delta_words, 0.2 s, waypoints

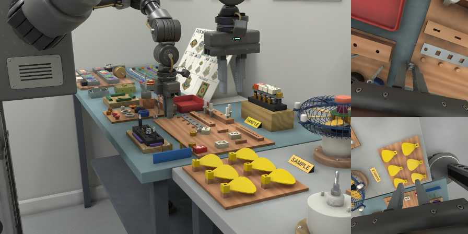R 116 200 901, 0 100 0, -95 0 -30, 27. L -38 403 1412, 0 100 0, 44 0 -90, 16. Base. Camera 1274, -1 28 96, 100 3 0

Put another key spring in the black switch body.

R right 0 L up 3 tipaway 0 close 16 B500500500
